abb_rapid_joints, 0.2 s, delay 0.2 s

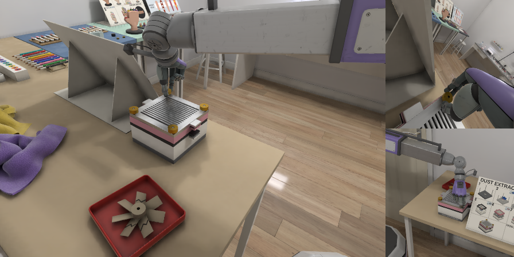R joints -6 81 222 -37 -72 82, 797 -26 878, 0 0 -100, 39 -92 0, 17, tips 15 31 122, 24 63 123, 6 63 123, -8 28 66, -17 31 57. Torso joints 695. Base. Camera 391 517 1216, 40 -71 -58, -85 -52 5
MoveAbsJ [-5.8,80.6,222.1,-37.0,-72.4,82.1], vmax, fine, tool0;
g_MoveTo 17.3;
Set_thumb [14.6,30.9,121.6];
Set_index [23.6,63.3,122.9];
Set_middle [6.4,63.1,122.5];
Set_ring [-8.2,28.1,66.3];
Set_little [-16.5,30.7,57.3];
Set_torso [694.6];
Set_base [0.0,0.0,0.0];

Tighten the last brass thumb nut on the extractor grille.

MoveAbsJ [-4.6,80.4,198.1,-34.6,-63.1,68.6], vmax, fine, tool0;
g_MoveTo 19.5;
Set_thumb [14.7,29.9,121.5];
Set_index [23.8,64.3,122.9];
Set_middle [6.2,64.1,122.5];
Set_ring [-8.2,28.0,66.4];
Set_little [-16.1,30.9,57.4];
